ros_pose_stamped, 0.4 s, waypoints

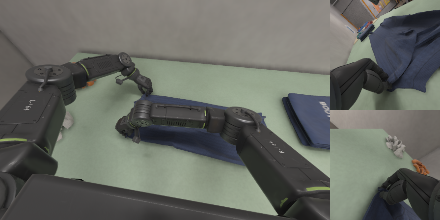R 345 213 815, 0 0 -100, 7 100 0, 0, tips 12 33 103, 18 46 106, 1 44 106, -11 38 102, -23 40 92. L 586 184 816, 0 -1 -100, 7 100 -1, 2, tips 13 -30 105, 18 -44 106, 2 -44 105, -11 -39 103, -23 -40 92. Base. Head 9 54. Camera 124 12 1345, 58 9 -81, 15 -99 0
right_pose: {position: {x: 0.3453, y: 0.2131, z: 0.8148}, orientation: {x: -0.035, y: -0.999, z: -0.001, w: 0.000}}
right_gripper: {position: 0.0000}
right_thumb: {thumb_x: 0.0116, thumb_y: 0.0332, thumb_z: 0.1031}
right_index: {index_x: 0.0182, index_y: 0.0456, index_z: 0.1064}
right_middle: {middle_x: 0.0007, middle_y: 0.0439, middle_z: 0.1060}
right_ring: {ring_x: -0.0106, ring_y: 0.0385, ring_z: 0.1018}
right_little: {little_x: -0.0233, little_y: 0.0397, little_z: 0.0919}
left_pose: {position: {x: 0.5863, y: 0.1844, z: 0.8162}, orientation: {x: -0.034, y: -0.999, z: 0.004, w: 0.000}}
left_gripper: {position: 0.0015}
left_thumb: {thumb_x: 0.0132, thumb_y: -0.0297, thumb_z: 0.1051}
left_index: {index_x: 0.0178, index_y: -0.0440, index_z: 0.1060}
left_middle: {middle_x: 0.0022, middle_y: -0.0437, middle_z: 0.1049}
left_ring: {ring_x: -0.0106, ring_y: -0.0386, ring_z: 0.1026}
left_little: {little_x: -0.0235, little_y: -0.0401, little_z: 0.0918}
base: {forward: 0.0000, left: 0.0000, turn_left: 0.000}
head: {pan: 0.150, tilt: 0.948}

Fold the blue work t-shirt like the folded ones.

right_pose: {position: {x: 0.3466, y: 0.2115, z: 0.8182}, orientation: {x: -0.035, y: -0.999, z: 0.000, w: 0.001}}
right_thumb: {thumb_x: 0.0179, thumb_y: 0.0683, thumb_z: 0.0823}
right_index: {index_x: 0.0148, index_y: 0.0195, index_z: 0.0934}
right_middle: {middle_x: 0.0047, middle_y: 0.0318, middle_z: 0.0993}
right_ring: {ring_x: -0.0105, ring_y: 0.0391, ring_z: 0.1018}
right_little: {little_x: -0.0231, little_y: 0.0404, little_z: 0.0919}
left_pose: {position: {x: 0.5868, y: 0.1833, z: 0.8191}, orientation: {x: -0.034, y: -0.999, z: 0.004, w: 0.001}}
left_gripper: {position: 0.0000}
left_thumb: {thumb_x: 0.0183, thumb_y: -0.0705, thumb_z: 0.0805}
left_index: {index_x: 0.0152, index_y: -0.0192, index_z: 0.0925}
left_middle: {middle_x: 0.0043, middle_y: -0.0327, middle_z: 0.0987}
left_ring: {ring_x: -0.0106, ring_y: -0.0385, ring_z: 0.1026}
left_little: {little_x: -0.0233, little_y: -0.0404, little_z: 0.0918}
base: {forward: 0.0001, left: -0.0005, turn_left: 0.000}
